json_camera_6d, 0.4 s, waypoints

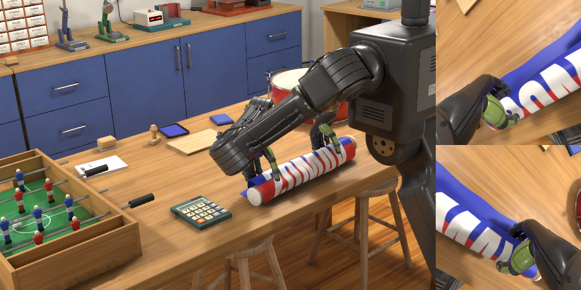R 356 26 1961, 38 92 -4, -53 26 81, 55, tips 16 7 124, 21 78 125, 4 78 125, -13 78 122, -27 76 109. L 151 101 1807, 38 93 -3, 53 -25 -81, 46, tips 16 -13 124, 21 -74 125, 4 -74 125, -13 -74 122, -28 -79 109. Base. Camera 851, -6 -92 -39
{"right": {"position": [0.356, 0.026, 1.961], "rotation": [-0.759, 0.290, -0.583, -0.526, 0.255, 0.811], "gripper": 0.055, "thumb": [0.016, 0.007, 0.124], "index": [0.021, 0.078, 0.125], "middle": [0.004, 0.078, 0.125], "ring": [-0.013, 0.078, 0.122], "little": [-0.027, 0.076, 0.109]}, "left": {"position": [0.151, 0.101, 1.807], "rotation": [0.758, -0.287, 0.585, 0.532, -0.246, -0.810], "gripper": 0.046, "thumb": [0.016, -0.013, 0.124], "index": [0.021, -0.074, 0.125], "middle": [0.004, -0.074, 0.125], "ring": [-0.013, -0.074, 0.122], "little": [-0.028, -0.079, 0.109]}, "base": [0.000, 0.000, 0.000]}

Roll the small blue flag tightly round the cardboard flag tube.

{"right": {"position": [0.356, 0.026, 1.962], "rotation": [-0.761, 0.289, -0.581, -0.524, 0.254, 0.813], "gripper": 0.041, "thumb": [0.016, 0.021, 0.123], "index": [0.021, 0.071, 0.125], "middle": [0.004, 0.074, 0.124], "ring": [-0.013, 0.077, 0.122], "little": [-0.028, 0.075, 0.109]}, "left": {"position": [0.151, 0.102, 1.807], "rotation": [0.758, -0.286, 0.586, 0.532, -0.247, -0.810], "gripper": 0.031, "thumb": [0.016, -0.021, 0.123], "index": [0.021, -0.070, 0.124], "middle": [0.004, -0.071, 0.125], "ring": [-0.013, -0.073, 0.122], "little": [-0.028, -0.079, 0.109]}, "base": [0.000, 0.000, 0.000]}
